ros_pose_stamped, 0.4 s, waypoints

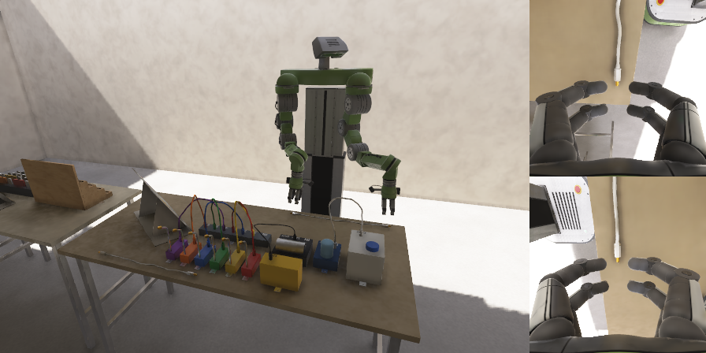R 397 -66 82, 0 -7 -100, 100 3 0, 26, tips 18 -21 131, 18 21 131, -18 21 131, -18 -21 131. L 384 400 83, 0 6 -100, -100 -4 0, 26, tips 18 21 131, 18 -21 131, -18 -21 131, -18 21 131. Base. Camera 1811 294 827, -87 -32 -38, -34 94 -3
right_pose: {position: {x: 0.3966, y: -0.0659, z: 0.0818}, orientation: {x: 0.696, y: 0.717, z: -0.023, w: 0.025}}
right_gripper: {position: 0.0261}
right_thumb: {thumb_x: 0.0183, thumb_y: -0.0212, thumb_z: 0.1308}
right_index: {index_x: 0.0184, index_y: 0.0209, index_z: 0.1305}
right_middle: {middle_x: -0.0184, middle_y: 0.0208, middle_z: 0.1308}
right_ring: {ring_x: -0.0184, ring_y: -0.0211, ring_z: 0.1309}
left_pose: {position: {x: 0.3843, y: 0.3999, z: 0.0827}, orientation: {x: -0.719, y: 0.694, z: 0.021, w: 0.022}}
left_gripper: {position: 0.0263}
left_thumb: {thumb_x: 0.0184, thumb_y: 0.0212, thumb_z: 0.1309}
left_index: {index_x: 0.0184, index_y: -0.0211, index_z: 0.1309}
left_middle: {middle_x: -0.0184, middle_y: -0.0213, middle_z: 0.1311}
left_ring: {ring_x: -0.0184, ring_y: 0.0212, ring_z: 0.1309}
base: {forward: 0.0000, left: 0.0000, turn_left: 0.000}

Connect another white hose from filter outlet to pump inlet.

right_pose: {position: {x: 0.3963, y: -0.0451, z: 0.0208}, orientation: {x: 0.696, y: 0.717, z: -0.024, w: 0.024}}
right_gripper: {position: 0.0263}
right_thumb: {thumb_x: 0.0183, thumb_y: -0.0214, thumb_z: 0.1308}
right_index: {index_x: 0.0184, index_y: 0.0209, index_z: 0.1304}
right_middle: {middle_x: -0.0184, middle_y: 0.0214, middle_z: 0.1308}
right_ring: {ring_x: -0.0184, ring_y: -0.0212, ring_z: 0.1309}
left_pose: {position: {x: 0.3856, y: 0.3793, z: 0.0231}, orientation: {x: -0.716, y: 0.697, z: 0.022, w: 0.024}}
left_gripper: {position: 0.0264}
left_thumb: {thumb_x: 0.0184, thumb_y: 0.0213, thumb_z: 0.1309}
left_index: {index_x: 0.0184, index_y: -0.0211, index_z: 0.1308}
left_middle: {middle_x: -0.0184, middle_y: -0.0213, middle_z: 0.1310}
left_ring: {ring_x: -0.0184, ring_y: 0.0213, ring_z: 0.1308}
base: {forward: 0.0000, left: 0.0001, turn_left: 0.000}
